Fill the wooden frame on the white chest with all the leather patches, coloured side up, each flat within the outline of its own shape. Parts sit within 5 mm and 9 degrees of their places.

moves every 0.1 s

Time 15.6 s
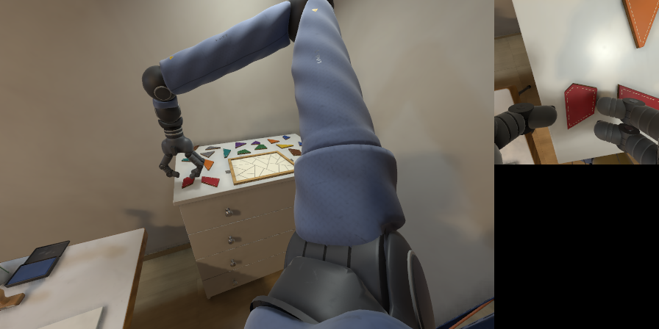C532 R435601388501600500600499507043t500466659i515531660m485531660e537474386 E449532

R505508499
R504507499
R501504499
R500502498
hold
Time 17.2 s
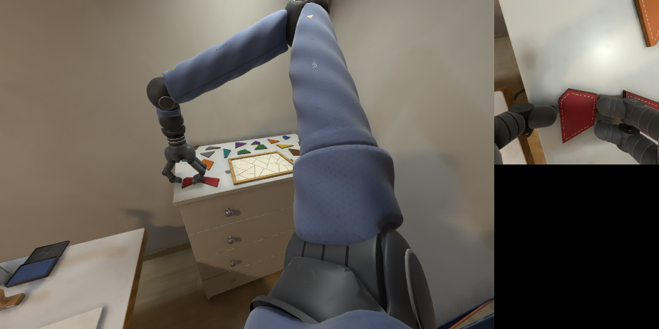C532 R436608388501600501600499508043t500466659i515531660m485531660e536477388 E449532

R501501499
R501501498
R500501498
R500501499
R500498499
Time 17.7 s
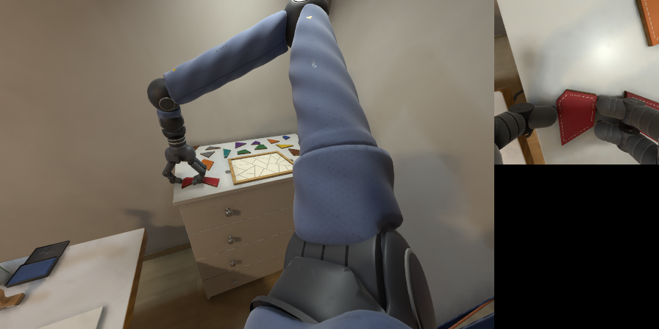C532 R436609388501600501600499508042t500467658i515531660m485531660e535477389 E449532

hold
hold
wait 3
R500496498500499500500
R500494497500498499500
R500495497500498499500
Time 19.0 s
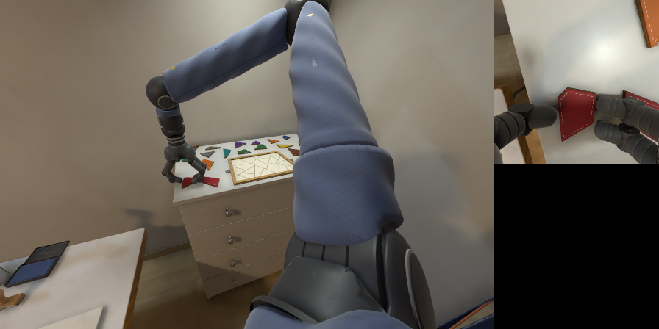C532 R436608388502600501599498510041t500468659i515531660m485531660e535476388 E449532

Ri500495500m500495500
R500498499t500499500i500499500m500499500
Rt500501499i500498499m500499499
Rt500503498i500496498m500497498
Rt500504497m500497498
hold
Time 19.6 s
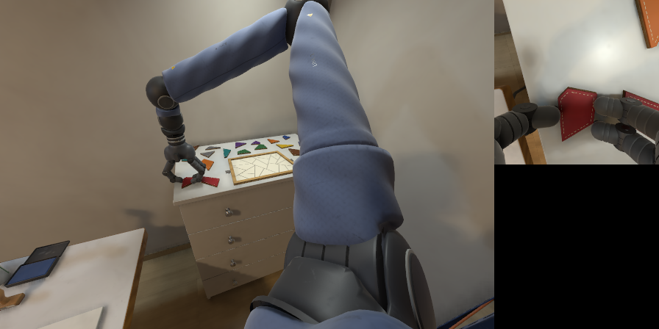C532 R436607388502600501599498510036t500470659i515528660m485528660e535476388 E449532

Rt500505498i500495499m500496499
Ri500495498
hold
R500498498
R500493498
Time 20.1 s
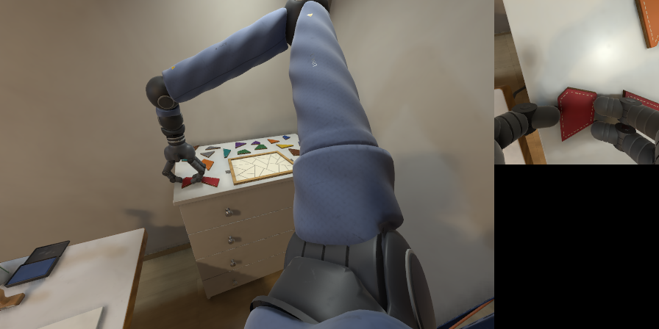C532 R436607388502600501599498510036t500470659i515528660m485528660e535476388 E449532

R502487499
R510483504500499500500
R522483511500497500500
R540486521500496500500
R553489528500495500500e555512501
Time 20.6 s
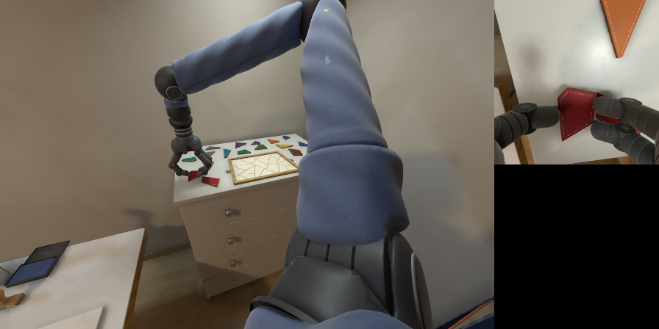C532 R446601393502600501599498514036t500470659i515528660m485528660e547475386 E449532

R559493531500494500500e558518501
R559497531501494499500e555520499
R558498531501494499500e552521497
R558497531501494498500e551522496
R560497531501494498500
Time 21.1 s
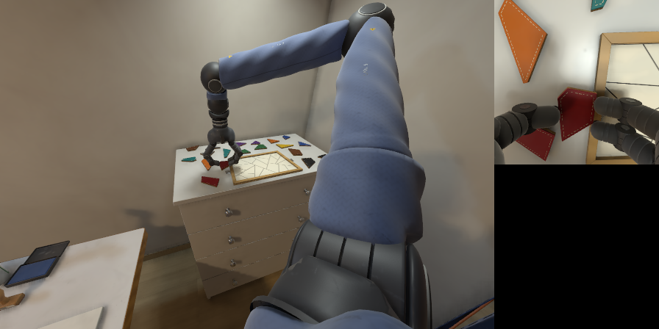C532 R473599408501600500597499523036t500470659i515528660m485528660e578485385 E449532

R561498531501494499500
R559498531501494499500
R557498531501495498500
R553498528502495498500e531513488
R550498526502495498500e522489479
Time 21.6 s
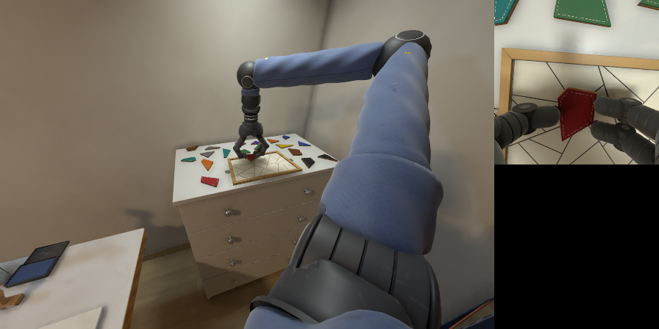C532 R503599425501600501594499534036t500470659i515528660m485527660e602498379 E449532

R550498526501495498500e509463470
R554498529501495498500e499448464
R553501528502495499500e500463471
R545504523502496500500e507487484
R532506516501497500500e508502496
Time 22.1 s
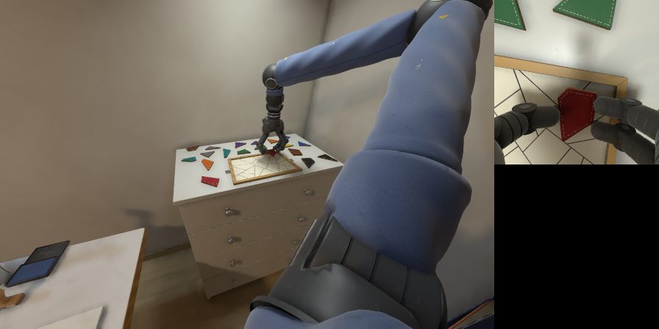C532 R530600440502600502590497543036t500470659i515528660m485527660e606481365 E449532

R518505510
R506502503501499499500
R501499499
hold
hold
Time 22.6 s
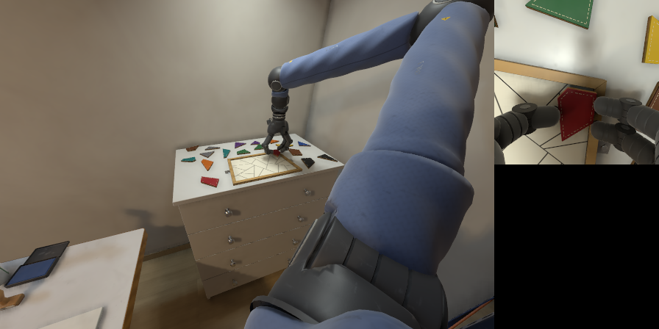C532 R536603444502600502589497545036t500470659i515528660m485527660e607482364 E449532

hold
R500500499
R500502498499500500500
R499503498
R499504499
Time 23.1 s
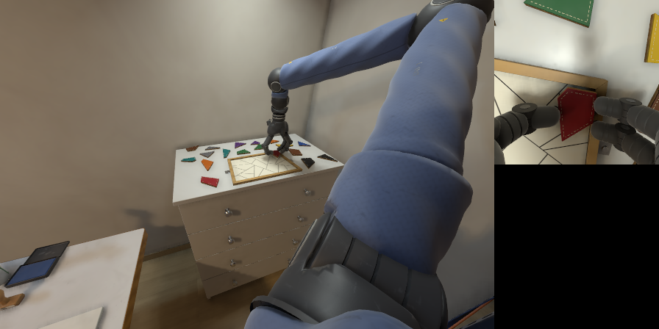C532 R536604444502600501589497545036t500470659i515528660m485527660e606482365 E449532

R500504499
R501503498
R500501498
R500500499
hold
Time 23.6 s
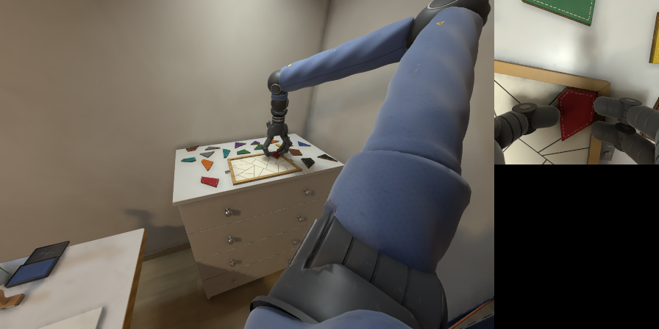C532 R536606444502600501589497545036t500470659i515528660m485527660e606483366 E449532

hold
hold
Rt500504499i500497499m500498500
Rt500501500i500499500m500499500
R500498499t500499500i500501500m500501500
Rt500497500i500503500m500503500
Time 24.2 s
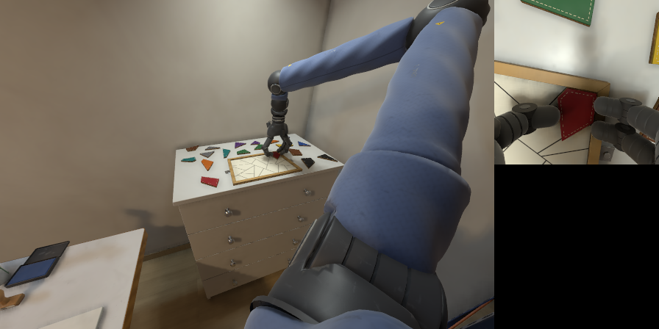C532 R536606444502600501589497545036t500470659i515529660m485528660e606483366 E449532

Rt500496500i500504500m500504500
Rt500495500i500505500m500506500
hold
hold
R500497498
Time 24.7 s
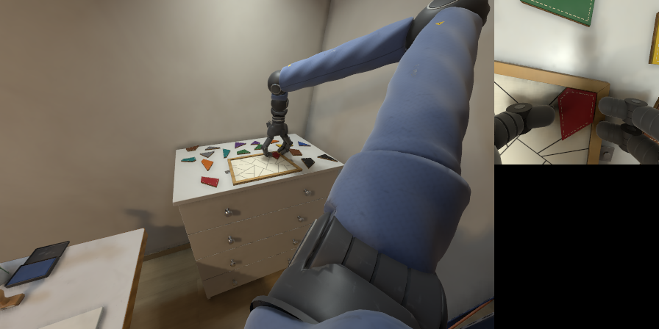C532 R536606444502600501589497545047t500464659i515534660m485534660e606483366 E449532

R500492498
R503487498500502500500
R510484498500510500500
R519485498500521500500
R530489499500534501500e510497488
